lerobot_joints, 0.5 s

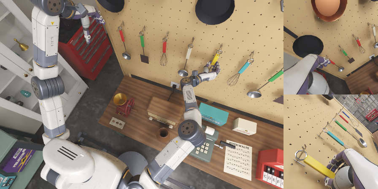R joints 106 26 -134 58 -159 60 24, 858 -372 626, 100 0 0, 0 -100 0, 18, tips 15 29 125, 21 63 125, 4 63 126, -12 57 122, -28 59 110. L joints 140 7 -75 24 -100 108 -163, 570 163 966, 0 0 -100, -100 0 0, 96, tips 15 12 123, 21 -106 124, 4 -106 125, -13 -107 122, -28 -104 102. Torso joints 942. Camera 196 -269 1392, 36 26 -90, 41 -91 -10
{"right_j1.pos": 106.2, "right_j2.pos": 25.5, "right_j3.pos": -133.7, "right_j4.pos": 58.5, "right_j5.pos": -158.9, "right_j6.pos": 60.2, "right_j7.pos": 24.3, "right_grip.pos": 19, "right_thumb_x.pos": 14.7, "right_thumb_y.pos": 29.4, "right_thumb_z.pos": 124.5, "right_index_x.pos": 21.0, "right_index_y.pos": 63.0, "right_index_z.pos": 125.4, "right_middle_x.pos": 3.9, "right_middle_y.pos": 62.7, "right_middle_z.pos": 125.6, "right_ring_x.pos": -12.5, "right_ring_y.pos": 56.6, "right_ring_z.pos": 122.0, "right_little_x.pos": -27.5, "right_little_y.pos": 59.1, "right_little_z.pos": 109.6, "left_j1.pos": 139.8, "left_j2.pos": 7.1, "left_j3.pos": -75.2, "left_j4.pos": 23.9, "left_j5.pos": -99.9, "left_j6.pos": 108.2, "left_j7.pos": -163.2, "left_grip.pos": 100, "left_thumb_x.pos": 15.0, "left_thumb_y.pos": 12.0, "left_thumb_z.pos": 123.1, "left_index_x.pos": 21.1, "left_index_y.pos": -105.6, "left_index_z.pos": 124.2, "left_middle_x.pos": 4.0, "left_middle_y.pos": -106.2, "left_middle_z.pos": 125.3, "left_ring_x.pos": -12.6, "left_ring_y.pos": -106.9, "left_ring_z.pos": 121.5, "left_little_x.pos": -28.2, "left_little_y.pos": -104.4, "left_little_z.pos": 102.2, "t1.pos": 942.3}

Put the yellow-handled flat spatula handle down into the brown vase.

{"right_j1.pos": 106.5, "right_j2.pos": 25.8, "right_j3.pos": -133.7, "right_j4.pos": 58.9, "right_j5.pos": -158.9, "right_j6.pos": 60.4, "right_j7.pos": 24.2, "right_grip.pos": 2, "right_thumb_x.pos": 16.7, "right_thumb_y.pos": 47.4, "right_thumb_z.pos": 118.5, "right_index_x.pos": 20.1, "right_index_y.pos": 53.6, "right_index_z.pos": 122.4, "right_middle_x.pos": 4.7, "right_middle_y.pos": 54.1, "right_middle_z.pos": 122.9, "right_ring_x.pos": -12.5, "right_ring_y.pos": 55.9, "right_ring_z.pos": 121.0, "right_little_x.pos": -27.6, "right_little_y.pos": 58.3, "right_little_z.pos": 109.6, "left_j1.pos": 139.8, "left_j2.pos": 7.3, "left_j3.pos": -75.2, "left_j4.pos": 24.2, "left_j5.pos": -99.8, "left_j6.pos": 108.2, "left_j7.pos": -163.0, "left_grip.pos": 100, "left_thumb_x.pos": 15.0, "left_thumb_y.pos": 12.0, "left_thumb_z.pos": 123.1, "left_index_x.pos": 21.1, "left_index_y.pos": -105.6, "left_index_z.pos": 124.2, "left_middle_x.pos": 4.0, "left_middle_y.pos": -106.2, "left_middle_z.pos": 125.3, "left_ring_x.pos": -12.6, "left_ring_y.pos": -106.9, "left_ring_z.pos": 121.5, "left_little_x.pos": -28.2, "left_little_y.pos": -104.4, "left_little_z.pos": 102.2, "t1.pos": 942.3}
